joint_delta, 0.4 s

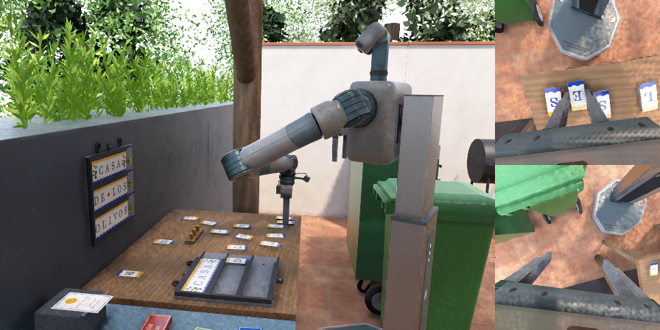R joints 88 88 -92 142 -93 87 -126, 345 -416 1036, 0 0 -100, 0 100 0, 128. L joints 59 27 -98 123 55 -87 124, 390 70 815, 0 0 -100, -44 90 0, 37. Torso joints 800. Base. Camera -401 1556 1367, 55 -82 -18, -83 -56 1

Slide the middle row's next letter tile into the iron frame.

R501500501500501501500500 L515502502514516494508490 T499 B500500500
